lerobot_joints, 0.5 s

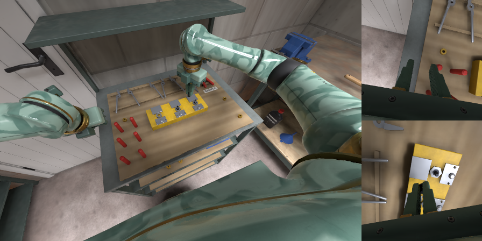R joints 80 40 -68 96 120 -125 158, 525 -211 100, 0 0 -100, -88 -47 0, 6. L joints 107 45 -106 131 84 -95 124, 474 168 120, 50 3 -87, 5 -100 0, 30. Torso joints 280. Base. Camera 156 -25 483, 52 -20 -83, -36 -93 0
{"right_j1.pos": 80.5, "right_j2.pos": 39.7, "right_j3.pos": -68.3, "right_j4.pos": 96.3, "right_j5.pos": 119.6, "right_j6.pos": -124.8, "right_j7.pos": 158.0, "right_grip.pos": 6, "left_j1.pos": 107.0, "left_j2.pos": 44.7, "left_j3.pos": -106.3, "left_j4.pos": 131.3, "left_j5.pos": 84.4, "left_j6.pos": -95.0, "left_j7.pos": 123.8, "left_grip.pos": 27, "t1.pos": 280.4, "forward.pos": 0.0, "left.pos": 0.0, "turn_left.pos": 0.0}

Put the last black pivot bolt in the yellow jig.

{"right_j1.pos": 81.0, "right_j2.pos": 24.0, "right_j3.pos": -70.8, "right_j4.pos": 96.5, "right_j5.pos": 119.4, "right_j6.pos": -128.2, "right_j7.pos": 154.5, "right_grip.pos": 0, "left_j1.pos": 107.1, "left_j2.pos": 44.7, "left_j3.pos": -106.3, "left_j4.pos": 131.3, "left_j5.pos": 84.5, "left_j6.pos": -95.0, "left_j7.pos": 123.7, "left_grip.pos": 27, "t1.pos": 280.2, "forward.pos": 0.0, "left.pos": 0.0, "turn_left.pos": 0.0}
